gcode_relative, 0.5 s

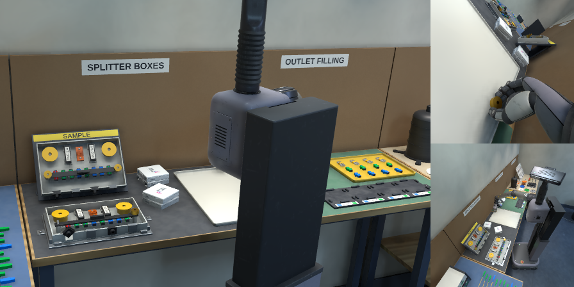R 485 -390 19, 0 0 -100, 33 94 0, 22, tips 13 21 104, 20 55 105, 6 55 105, -8 34 55. Base. Camera -912 991 857, 68 -64 -36, -66 -75 6

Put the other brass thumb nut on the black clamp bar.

G91 G1 X-7.7 Y25.9 Z54.8 A0.0 B0.0 C0.0 S4.2
M100 (thumb) 0.5 8.6 -2.1
M100 (index) -1.2 -3.6 -0.7
M100 (middle) -0.9 -3.2 -0.9
M100 (ring) 0.0 0.0 -2.1
